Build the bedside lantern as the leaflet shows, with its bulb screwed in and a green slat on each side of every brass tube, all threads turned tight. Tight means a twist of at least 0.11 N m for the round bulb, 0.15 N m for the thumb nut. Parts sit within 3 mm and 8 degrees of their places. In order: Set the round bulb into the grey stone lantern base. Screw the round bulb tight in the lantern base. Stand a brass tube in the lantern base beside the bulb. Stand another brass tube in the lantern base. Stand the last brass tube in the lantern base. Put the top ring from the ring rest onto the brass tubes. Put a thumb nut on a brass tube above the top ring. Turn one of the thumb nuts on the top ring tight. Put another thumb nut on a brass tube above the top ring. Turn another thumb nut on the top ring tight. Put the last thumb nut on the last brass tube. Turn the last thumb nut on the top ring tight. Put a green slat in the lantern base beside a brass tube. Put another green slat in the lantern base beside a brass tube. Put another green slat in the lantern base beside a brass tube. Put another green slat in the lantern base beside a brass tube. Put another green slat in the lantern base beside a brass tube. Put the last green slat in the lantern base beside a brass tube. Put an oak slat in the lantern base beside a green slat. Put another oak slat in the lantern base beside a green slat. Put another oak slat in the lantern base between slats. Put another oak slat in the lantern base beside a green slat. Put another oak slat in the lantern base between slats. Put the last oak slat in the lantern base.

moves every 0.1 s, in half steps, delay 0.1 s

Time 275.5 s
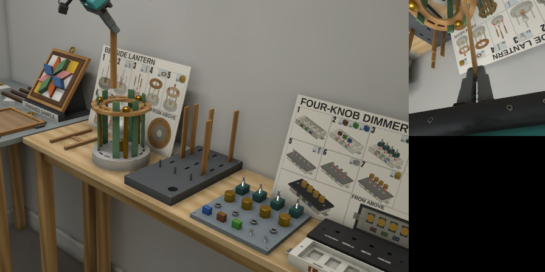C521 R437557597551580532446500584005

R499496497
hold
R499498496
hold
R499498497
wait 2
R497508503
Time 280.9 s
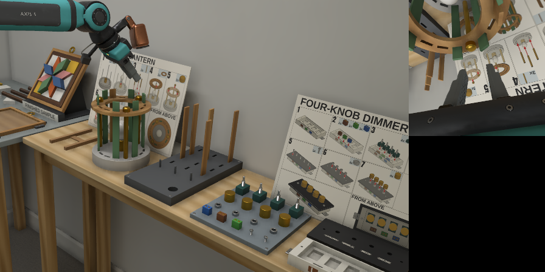C521 R458590594548580536440500580032

R633490472500488500500
R634492470501488498500
R634496470501488498500
R633500470501488498500
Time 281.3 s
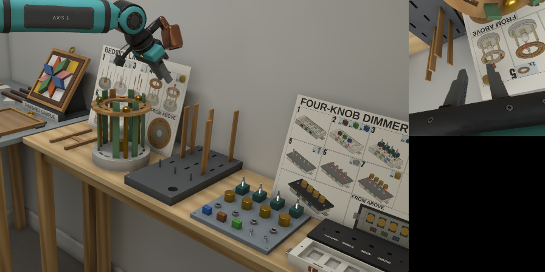C521 R482589590544580540434500575032

R632504472499488497500
R632508471499488497500
R630514473501488498500
R630520473501488498500
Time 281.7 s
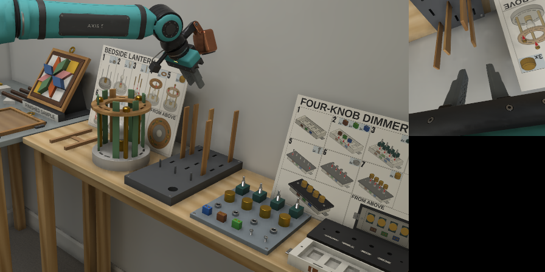C521 R509592584541580544427500569032

R627530473501488498500
R619540475501488498500
R593560481501490498500
R561574487501492498500
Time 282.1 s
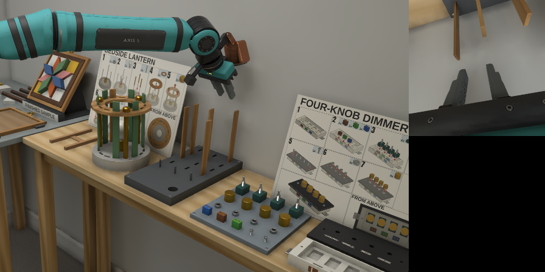C521 R527599581538580546423500564032

R526570494
R508552496
R500528497
R498512499
